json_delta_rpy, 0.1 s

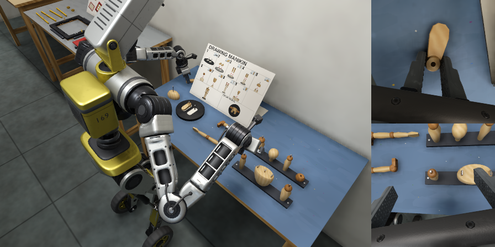R 310 -417 223, 55 14 -82, 26 -97 0, 110. L 600 244 18, 22 -10 -97, -42 -91 0, 22. Base. Camera -257 -738 979, 45 53 -72, 75 -66 -1

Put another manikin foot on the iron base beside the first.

{"left": {"position": {"x": 0.0, "y": 0.0, "z": 7.0}, "grip": 0.00}}
